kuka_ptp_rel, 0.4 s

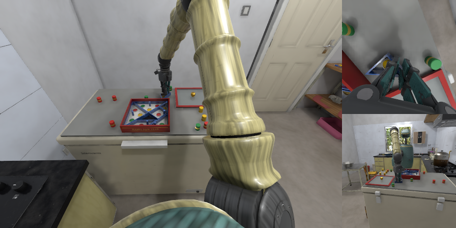R joints 140 23 -17 85 -7 -50 -25, 762 -600 904, 0 0 -100, 3 -100 0, 11. Torso joints 528. Base. Head -43 40. Camera 113 -58 1386, 57 -52 -64, -68 -74 0

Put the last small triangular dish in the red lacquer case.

PTP_REL {A1 4.35, A2 -1.67, A3 -0.98, A4 0.39, A5 0.17, A6 -3.96, A7 0.74}
GRIP(0.0)
